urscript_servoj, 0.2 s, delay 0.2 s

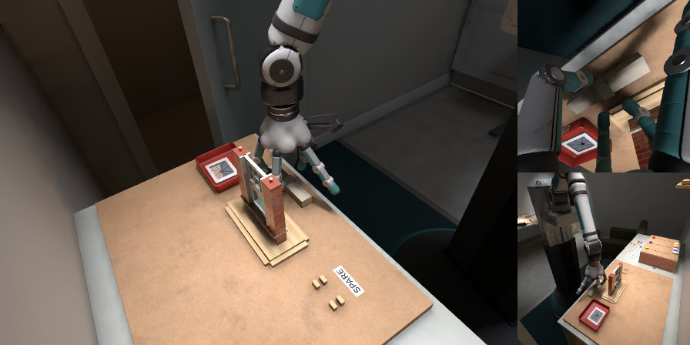R joints 16 53 98 0 28 -29, 573 -149 67, 0 0 -100, 98 22 0, 54, tips 0 -35 146, 111 -36 131, 20 28 147, -20 28 146, -111 -36 131. Torso joints 861. Camera 747 347 551, -16 -72 -67, -94 31 -11
servoj([0.2858, 0.9307, 1.7175, 0.0086, 0.4894, -0.5102])
rq_move(169)
set_thumb([0.000, -0.035, 0.146])
set_index([0.111, -0.036, 0.131])
set_middle([0.020, 0.028, 0.147])
set_ring([-0.020, 0.028, 0.146])
set_little([-0.111, -0.036, 0.131])
set_torso([0.861])

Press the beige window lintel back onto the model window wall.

servoj([0.2842, 1.0012, 1.6802, 0.0092, 0.4568, -0.5094])
rq_move(191)
set_thumb([0.000, -0.029, 0.146])
set_index([0.112, -0.036, 0.130])
set_middle([0.016, 0.021, 0.147])
set_ring([-0.016, 0.022, 0.146])
set_little([-0.113, -0.037, 0.129])
